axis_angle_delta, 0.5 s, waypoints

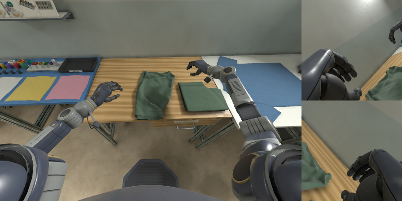R 709 -276 271, 45 32 -83, 68 48 56, 29, tips 15 25 124, 21 69 125, 4 69 125, -13 69 121, -28 71 109. L 476 171 321, 63 -46 -63, -46 43 -77, 22, tips 15 -28 124, 21 -65 125, 4 -65 125, -13 -66 122, -28 -68 109. Base. Head 0 54. Camera 106 0 766, 58 0 -81, 0 -100 0

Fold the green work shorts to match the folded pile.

right position: 0.0 0.0 0.0; gripper: 2.9; thumb: 0.0 0.0 0.0; index: 0.0 0.0 0.0; middle: 0.0 0.1 0.0; ring: 0.0 0.0 0.0; little: 0.0 0.0 0.0
left position: 1.1 0.6 -3.2; rotation: 0.24 0.46 0.86 9.1; gripper: 2.2; thumb: 0.0 0.0 0.0; index: 0.0 0.0 0.0; middle: 0.0 0.0 0.0
base: 0.0 0.0 0.0
